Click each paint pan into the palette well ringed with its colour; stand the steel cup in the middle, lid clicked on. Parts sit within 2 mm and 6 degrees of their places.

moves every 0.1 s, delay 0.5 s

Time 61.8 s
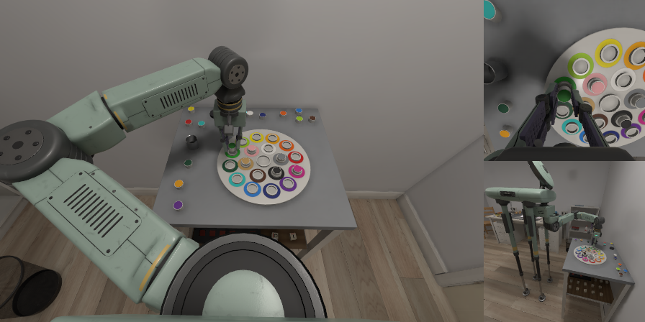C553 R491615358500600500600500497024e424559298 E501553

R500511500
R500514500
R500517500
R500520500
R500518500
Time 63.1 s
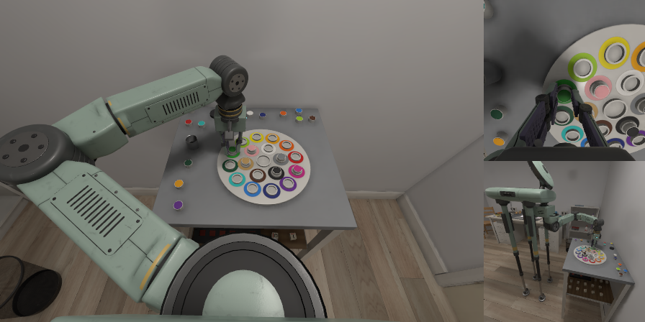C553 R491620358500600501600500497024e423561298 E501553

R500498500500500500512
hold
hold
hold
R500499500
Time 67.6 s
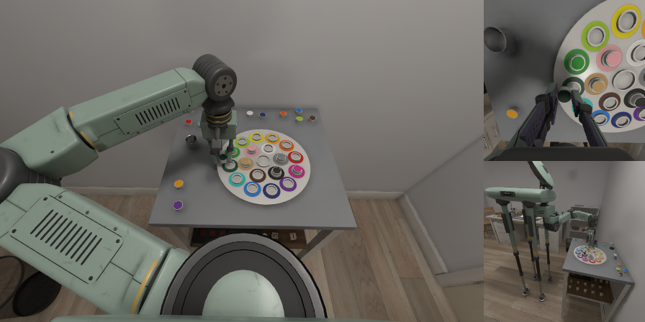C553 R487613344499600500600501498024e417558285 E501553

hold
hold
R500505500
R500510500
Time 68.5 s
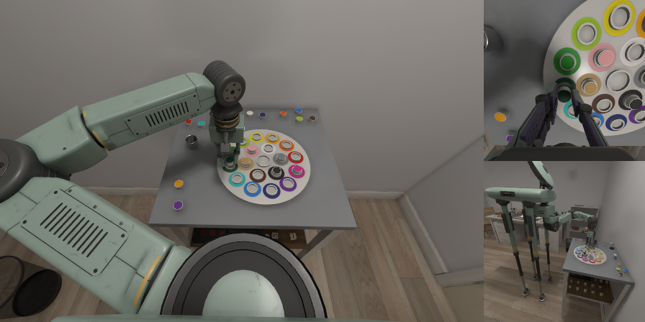C553 R490617344500600500600500498024e418559288 E501553

R500518500499500500500
R500511500
R500503500
R500499500
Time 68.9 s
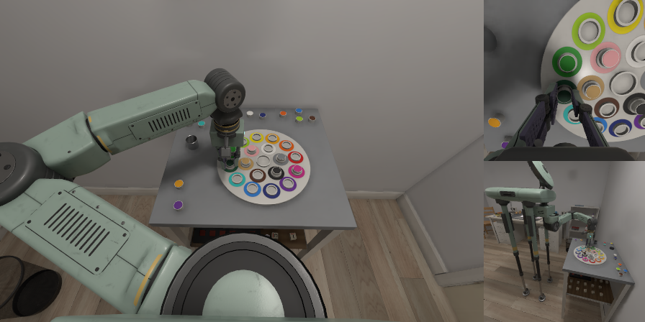C553 R490620344500600501600500498024e418561289 E501553

R500498500
R500497500
hold
hold
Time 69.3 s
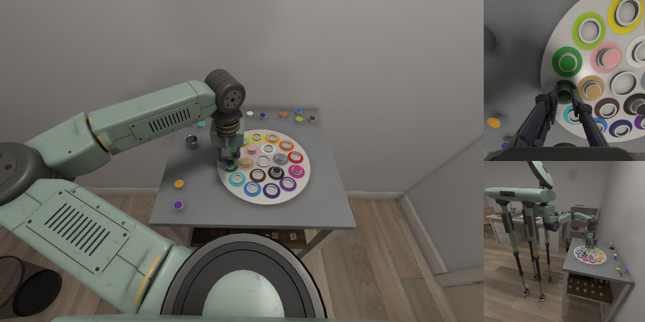C553 R490620344500600501600500498024e418561289 E501553

R500497500500500500512
hold
hold
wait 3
R499496500
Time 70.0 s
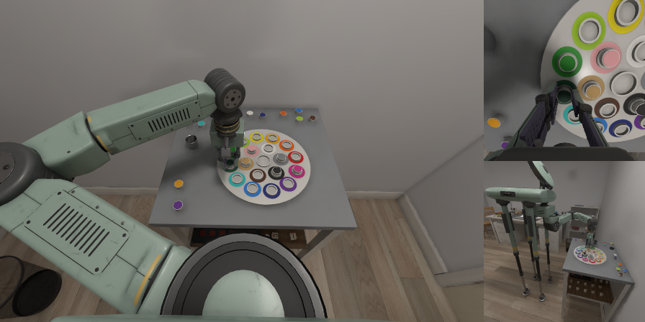C553 R490620344500600500600500498025e418560288 E501553

R498488500
R490485496
R477488489
R465494483
R458498480
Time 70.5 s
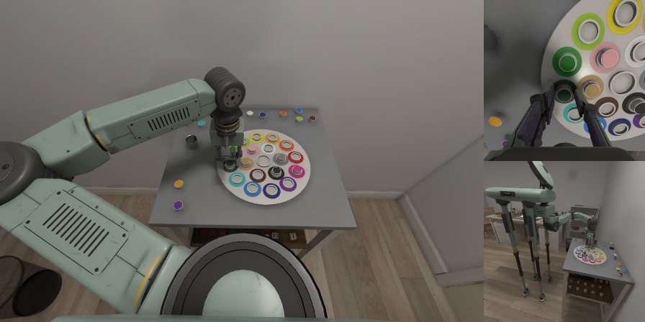C553 R490619344500600500600500498036e418560289 E501553

R456500479
R454500479
R457500480
R460501482
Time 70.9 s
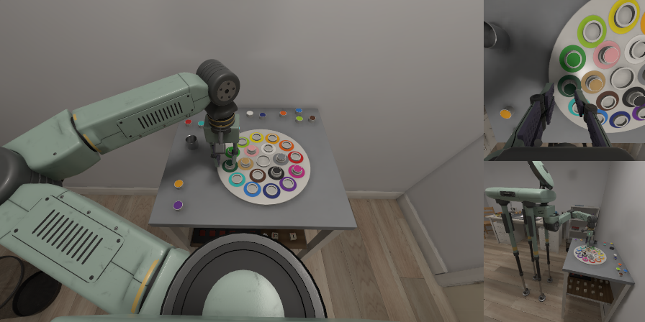C553 R485615342500600500600500498036e416558283 E501553

R468503485
R478506490
R488507495
R495506498
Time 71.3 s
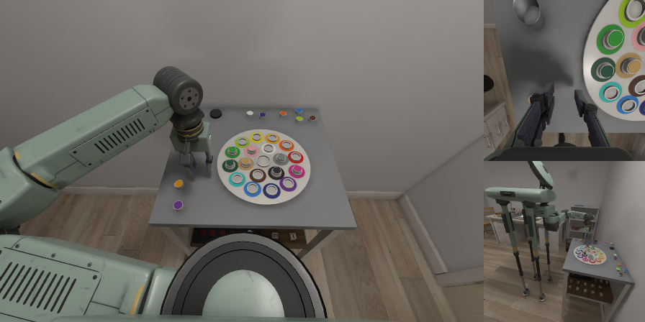C553 R470614334500600501600500498036e411562263 E501553

hold
R500501500
hold
hold
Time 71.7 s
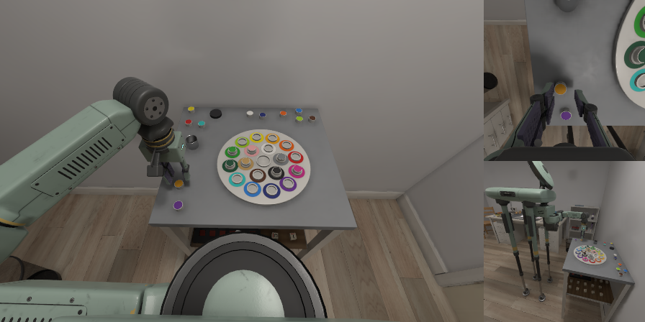C553 R454615327500600501600500498036e409565249 E501553

R500507501
R500514502
R501516501
R501513500500500500464
R500507500
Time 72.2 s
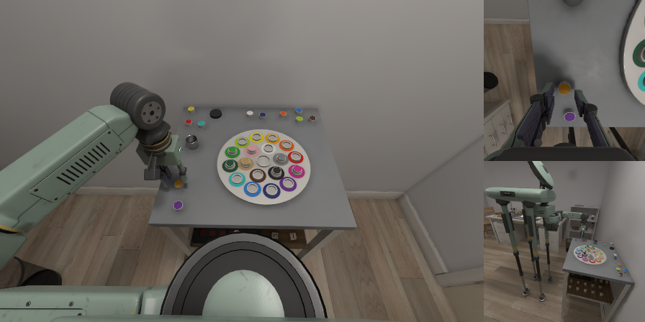C553 R452617327500600500600500498036e409566247 E501553

R499503500
hold
hold
hold
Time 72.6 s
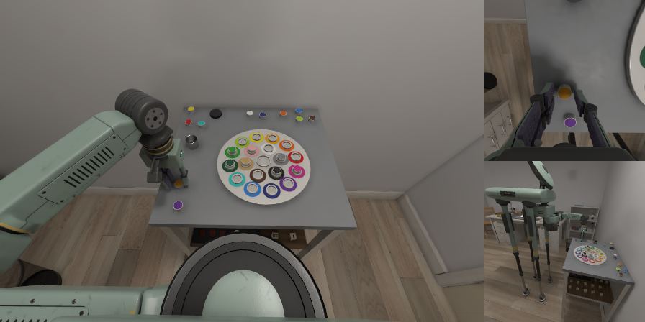C553 R452621327500600500600500498036e409568248 E501553

hold
R501491500
R504481502
R514476509
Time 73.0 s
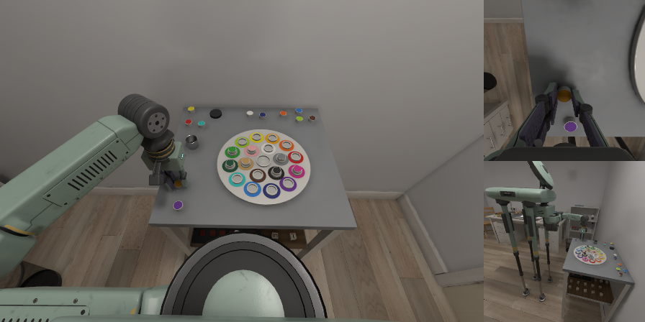C553 R452623327500600500600500498025e409569248 E501553

R526478517
R537487524
R545495528
R548500530
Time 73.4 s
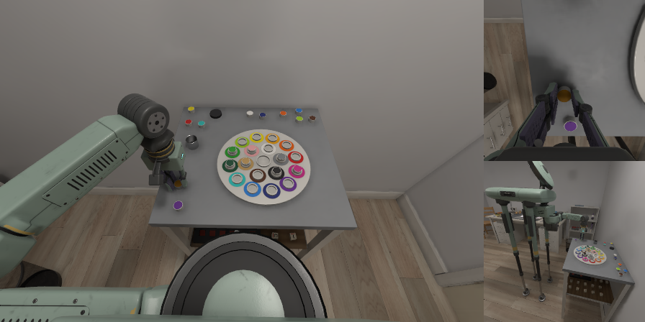C553 R452622327500600500600500498024e409568248 E501553

R549500530
R549500531
R549500531
R547500530
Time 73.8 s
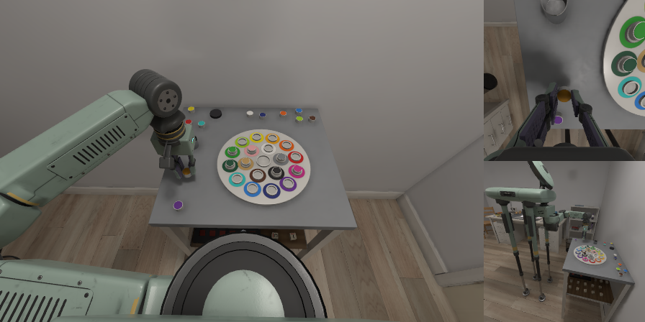C553 R462613333500600500600500498024e410562260 E501553

R547500530
R549500531
R549500530
R548500530
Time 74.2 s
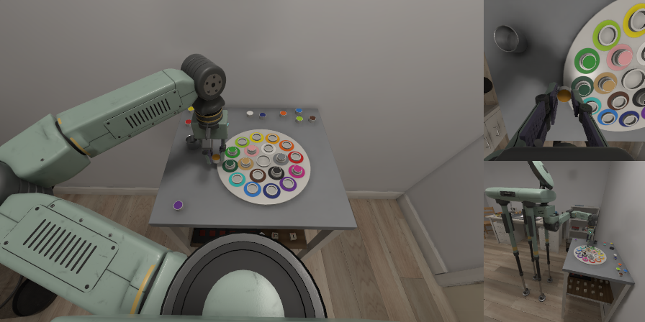C553 R482613346500600500600500498024e417558284 E501553

R547500530
R539501525
R530502520
R517504512
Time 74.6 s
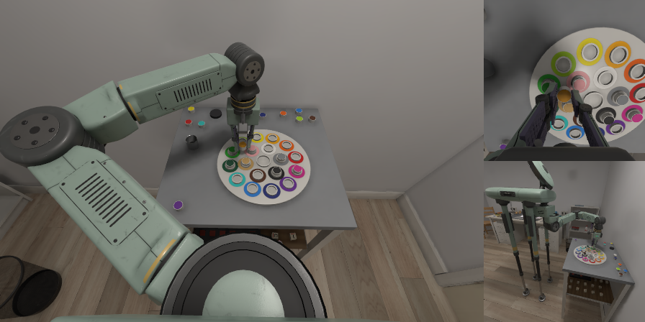C553 R503613358500600499600500498024e430557306 E501553

R507506505
R501505501
hold
hold
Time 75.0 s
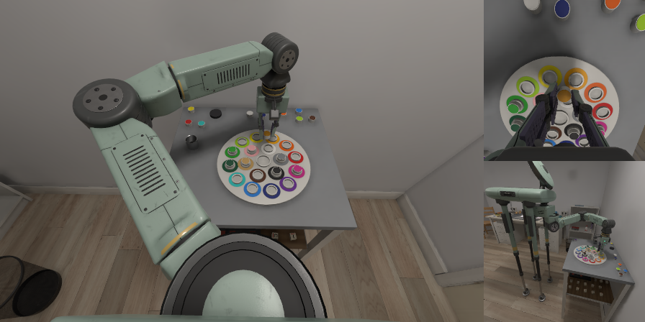C553 R522613370500600499600500498024e446556322 E501553

hold
R499506500
R500510500
R500512500
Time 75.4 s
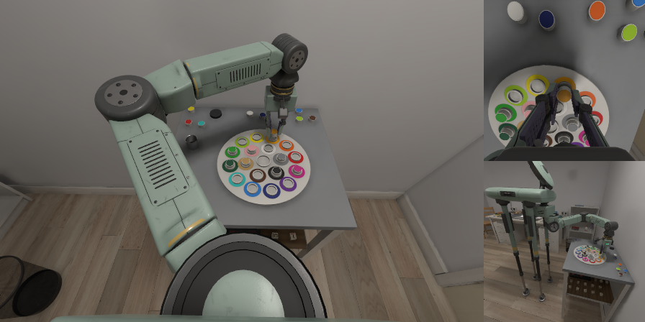C553 R526615373500600500600500498024e450557325 E501553

R500511499
R500514499
R500518500
R500520500499500500500
R500519500
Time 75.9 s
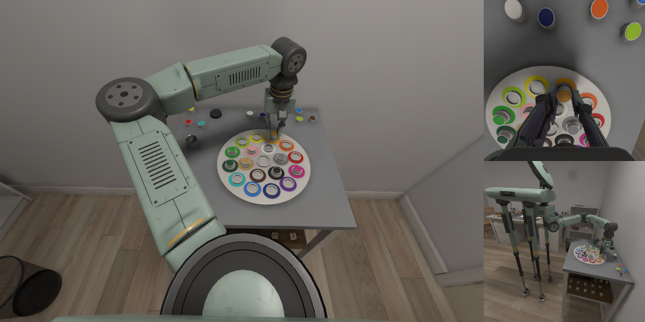C553 R526618373500600500600500498024e450558325 E501553

R500511500
R500504500
R500501500
R500499500
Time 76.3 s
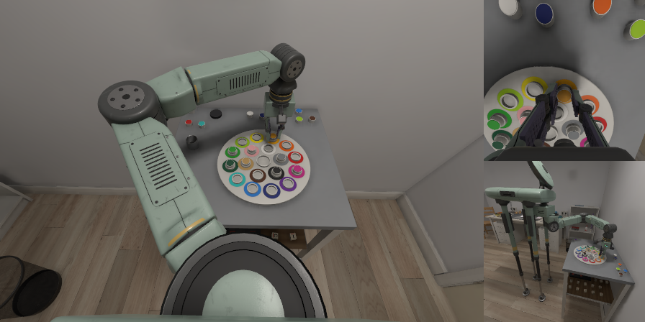C553 R526620374500600501600500498024e450560326 E501553

R500498500
hold
hold
R500498500500500500512
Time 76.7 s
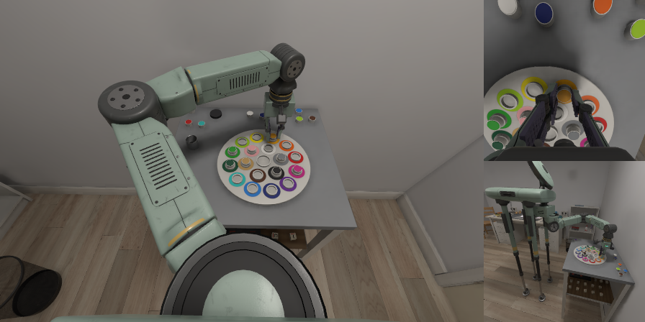C553 R526620373500600500600500498024e450559325 E501553

hold
hold
hold
hold
hold
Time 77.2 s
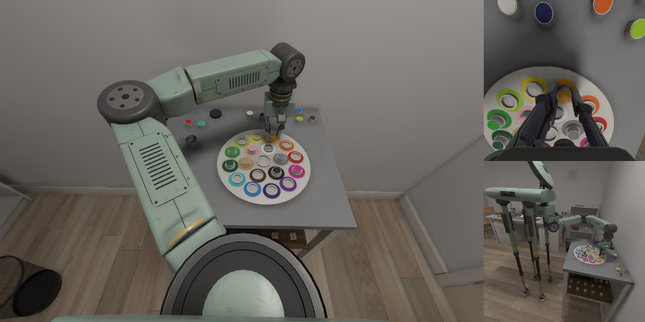C553 R526620373500600500600500498024e449559325 E501553

R500496501
R500488502
R497485511
R494488525
R491494539
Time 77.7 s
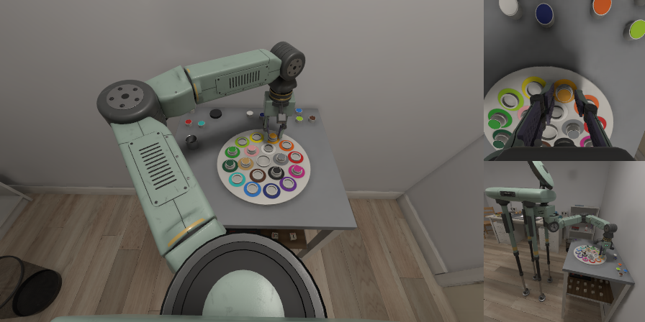C553 R526619373500600500600500498036e450559325 E501553

R489499547
R489501548
R490501543
R492503534
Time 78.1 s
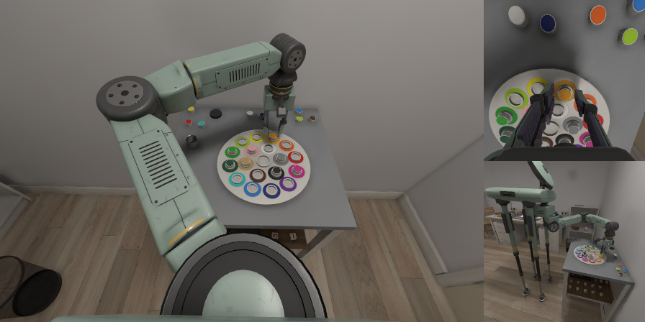C553 R526616375500600500600500498036e450557325 E501553

R494506526
R496508515
R499506506
hold
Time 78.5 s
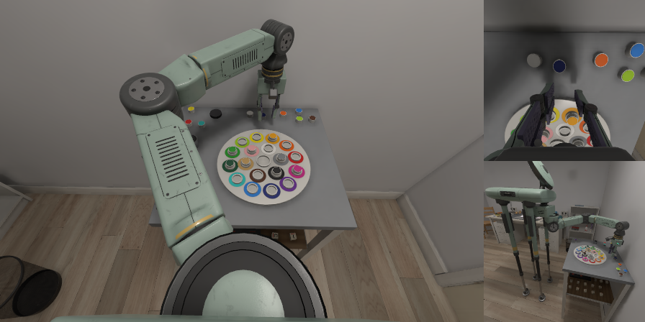C553 R521614395500600499600500498036e458558330 E501553

R500501500
hold
hold
hold
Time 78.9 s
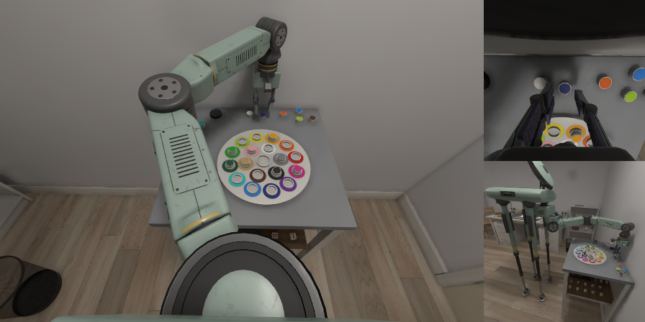C553 R519616404500600499600500498036e464560333 E501553

R501507500
R502513500
R501515500
R500513500500500500464
R499508500
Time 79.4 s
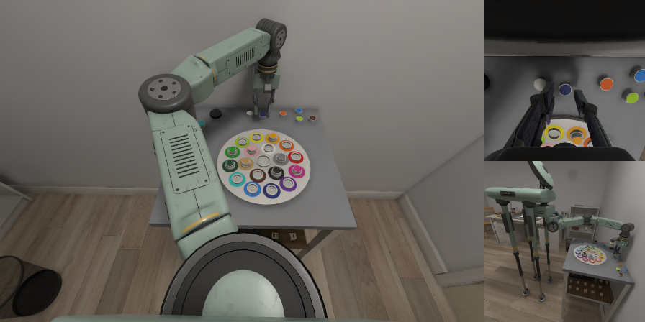C553 R519617404500600500600500498036e464561333 E501553

hold
hold
hold
R501491500
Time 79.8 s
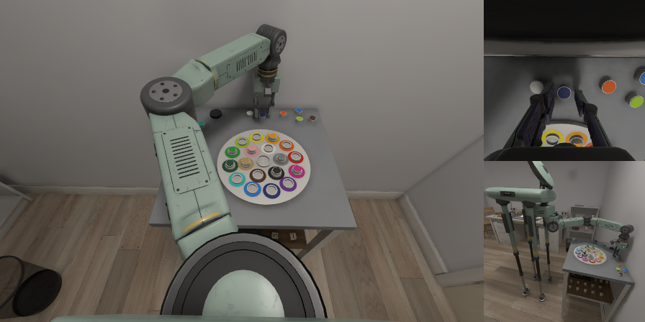C553 R520620404500600500600500498036e463563333 E501553

R501481497
R500476485
R500478471
R501486457499501500500
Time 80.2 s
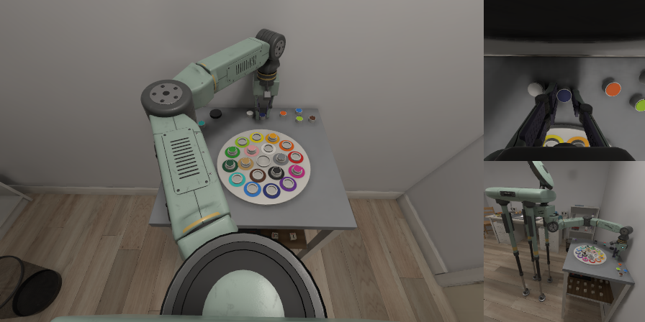C553 R519623404500600500600500498025e463564333 E501553

R501494449
R501499446
R501500446
R501501445
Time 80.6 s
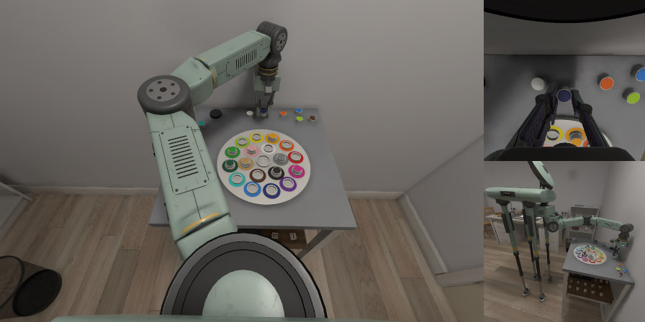C553 R520618403500600500600500498024e462561332 E501553

R501500445
R501500444
R501500445
R502501445499500500500
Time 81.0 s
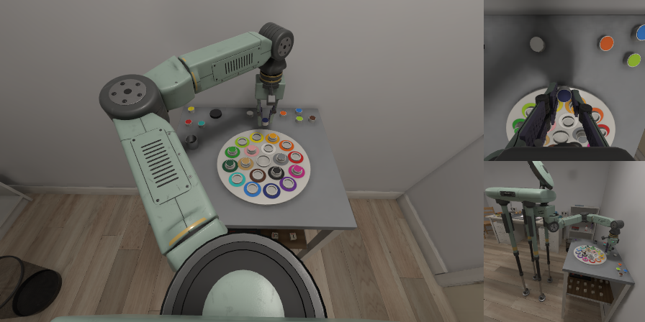C553 R520613382500600501600500498024e450557325 E501553

R502501444
R501500444
R501500446
R501501454
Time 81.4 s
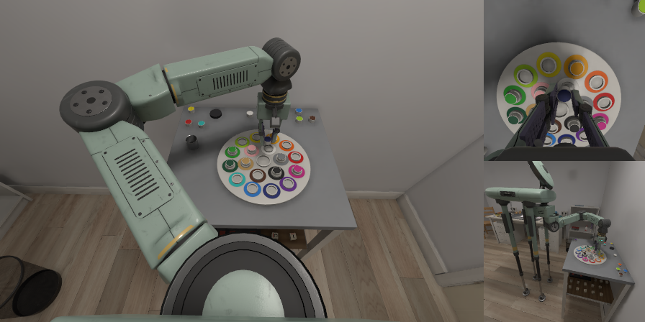C553 R520613360500600500600500498024e440555317 E501553

R501503463
R501505479
R501506491
R500504499
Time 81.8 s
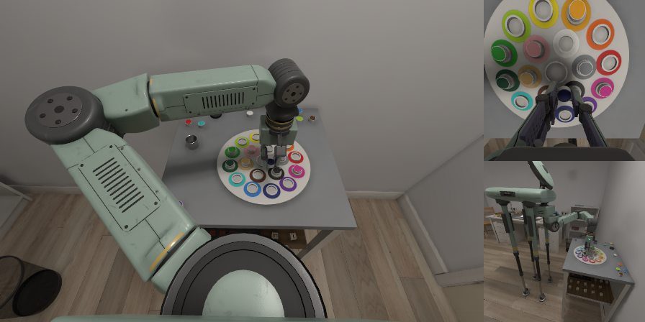C553 R520613337500600501600500498024e434553310 E501553

R500502500
hold
hold
hold
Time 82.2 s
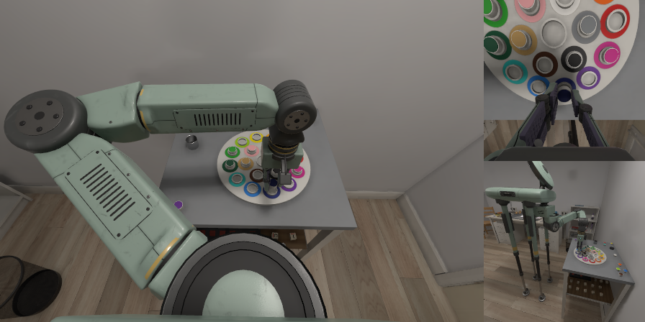C553 R521614322500600500600500498024e432552307 E501553

R500505500
R500510500
R500512500
R500511500
R500513500
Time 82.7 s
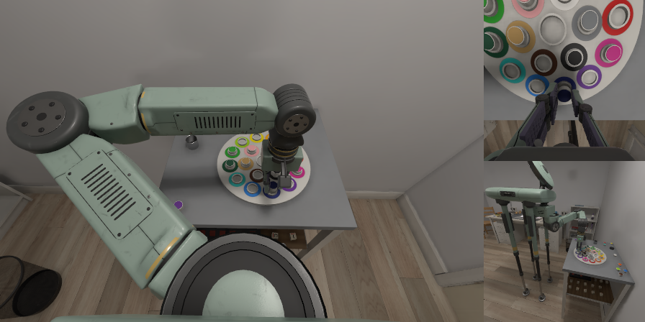C553 R521616321500600500600500498024e431553307 E501553

R500517500
R500519500
R500517500
R500509500
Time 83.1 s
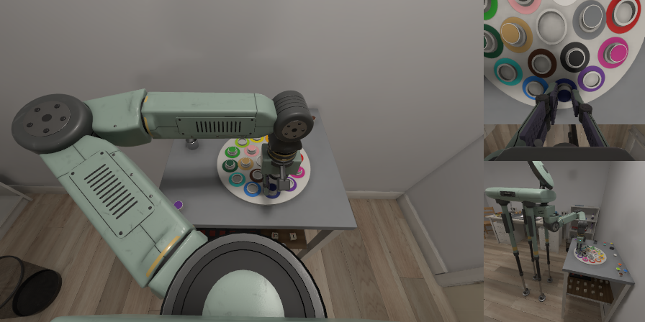C553 R521619321500600499600500498024e431554307 E501553

R500502500
R500499500
R500497500
hold
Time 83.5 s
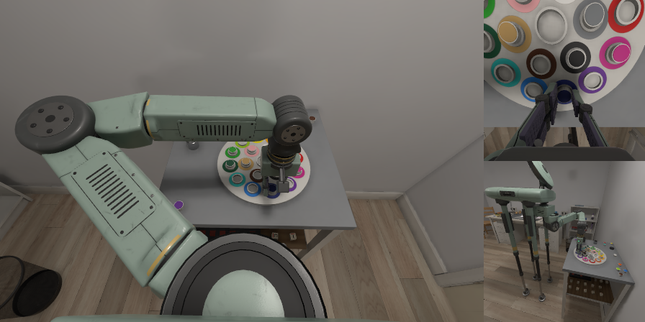C553 R521621322500600501600500498024e432556308 E501553

hold
R500496500500500500512
hold
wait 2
R500500500
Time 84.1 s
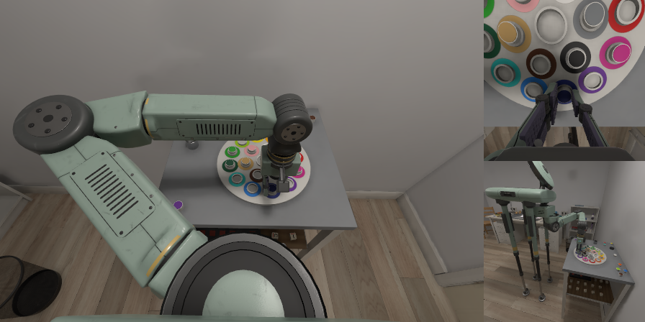C553 R521620321500600500600500498024e431555307 E501553

R499492500
R494485499
R480486496
R466492494e473501462
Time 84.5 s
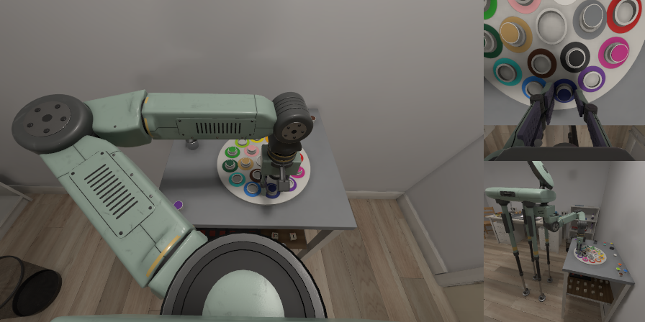C553 R521619321500600500600500498036e431555307 E501553

R454497492
R449499491
R447500490
R447500490
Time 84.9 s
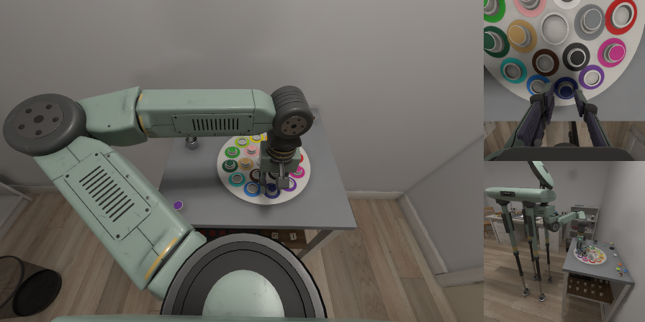C553 R520616321500600500600500498036e431553306 E501553

R447501491
R447501491
R448500491
R449500490e500502441
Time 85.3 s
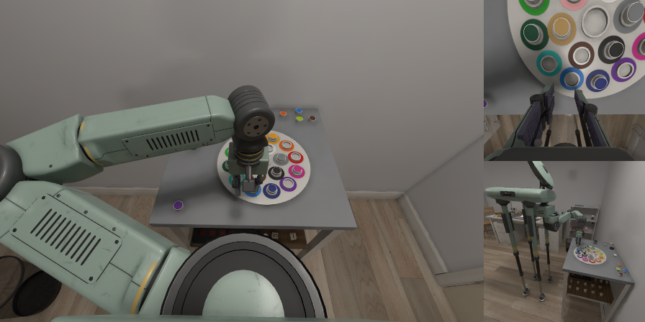C553 R500614318501600500600499498036e418557286 E501553

R452501491e505491447
R457502493e506493457
R469504495e504504472
R479507497
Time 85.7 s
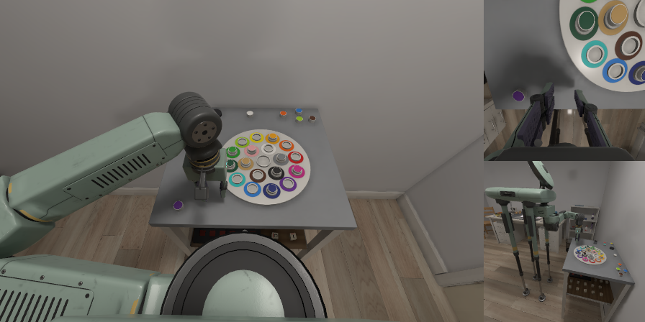C553 R478614314501600500600499498036e410565259 E501553

R490507498
R497504500
R500502500
hold
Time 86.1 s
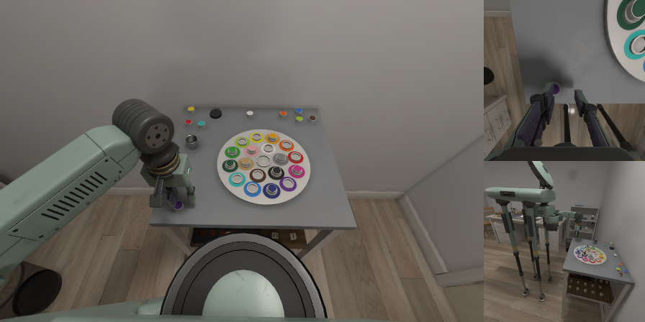C553 R459615310501600500600499498036e411565236 E501553

hold
hold
R500507501
R500513501
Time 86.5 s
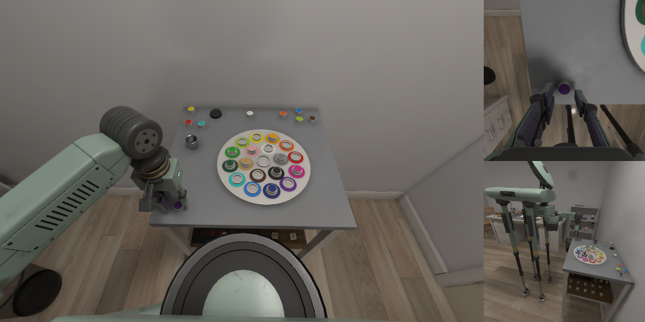C553 R455617310500600500600500498036e411568231 E501553

R501515501
R501512501500500500464
R500507500
R500503500
hold
